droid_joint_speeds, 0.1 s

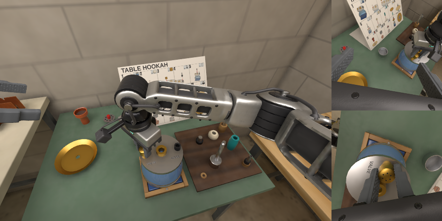R joints 72 3 -82 93 -107 98 -51, 367 66 168, 0 0 -100, 67 74 0, 26. L joints 8 46 37 133 -86 97 -12, 361 290 365, 58 -58 -57, -71 -71 0, 110. Torso joints 410. Base. Head 0 43. Camera 123 0 558, 73 0 -68, 0 -100 0

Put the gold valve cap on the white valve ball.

[-0.03, 0.01, -0.04, -0.02, -0.04, -0.05, -0.03, 1.00, 0.00, 0.00, 0.00, 0.00, 0.00, 0.00, 0.00, 0.00, 0.000, 0.000, 0.000, 0.00, 0.00, 0.00]
